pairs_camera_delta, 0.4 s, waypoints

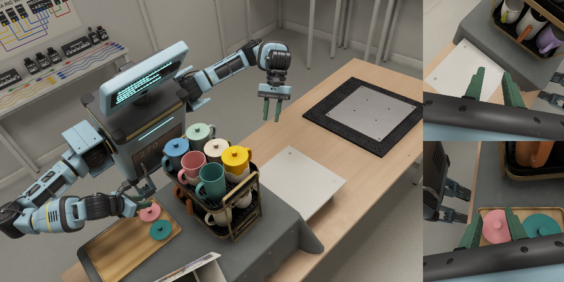R -250 224 1172, 54 6 84, 78 34 -52, 40. L 220 -85 1165, -9 97 22, -90 -17 39, 31. Base. Camera 1237, -16 -70 -69

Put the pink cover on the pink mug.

R: position x=+8 y=+37 z=+38 | L: position x=+0 y=+0 z=+0 | base forward=+0 left=+0 turn_left=+0.0
